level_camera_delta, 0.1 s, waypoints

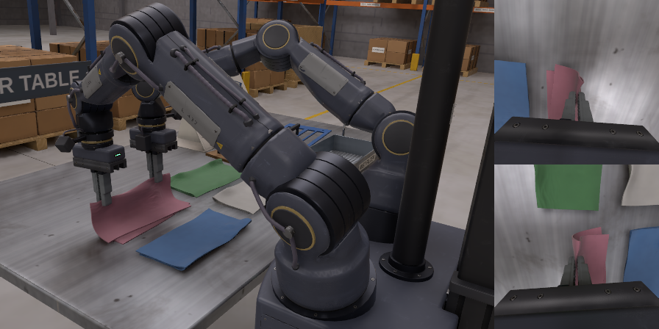R -204 417 1072, 7 100 -4, 86 -8 -51, 4. L -290 418 926, 7 100 -4, -86 8 51, 4. Base. Camera 491, 2 33 94, 100 -5 0

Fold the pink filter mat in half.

R490510505500499501496 L490510505501500501496 B500500500
